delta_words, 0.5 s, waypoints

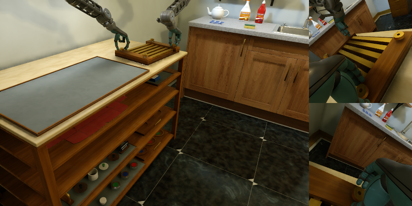R 157 412 1579, -1 100 1, 72 -1 70, 39, tips 15 20 124, 24 73 125, 7 73 125, -10 40 66. L -193 411 1414, 1 100 -2, -88 0 -47, 38, tips 15 -20 125, 24 -73 125, 6 -73 126, -10 -40 66. Base. Camera 1295, 2 50 87, 100 -5 0

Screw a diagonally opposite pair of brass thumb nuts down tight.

R right 0 tipaway 0 close 9t500505500i500495500m500495500r500500500 L right 1 tipaway 0 close 11t500494500i500505500m500506500r500500500 B500500500
